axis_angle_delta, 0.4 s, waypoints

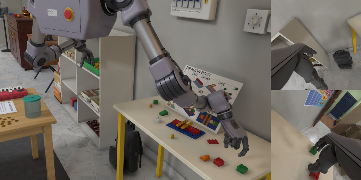R 247 -649 72, 0 0 -100, -36 -93 0, 52, tips 15 13 125, 23 80 126, 5 81 125, -11 41 66, -27 38 59. L 487 386 218, 0 0 -100, -100 0 0, 96, tips 15 12 123, 26 -105 124, 5 -106 125, -16 -106 122, -40 -102 103. Base. Camera -751 -734 647, 81 48 -34, 52 -85 5

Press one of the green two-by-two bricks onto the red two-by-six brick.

right position: -3.0 -5.0 -2.0; rotation: 0.00 0.00 1.00 0.5; gripper: 5.1; thumb: 0.0 0.1 0.0; index: 0.0 0.0 0.0; middle: 0.0 0.0 0.0; ring: 0.0 0.0 0.0; little: 0.0 0.0 0.0
left position: 0.0 0.0 0.0; rotation: 0.95 -0.32 -0.03 0.1
base: 0.0 0.0 0.0
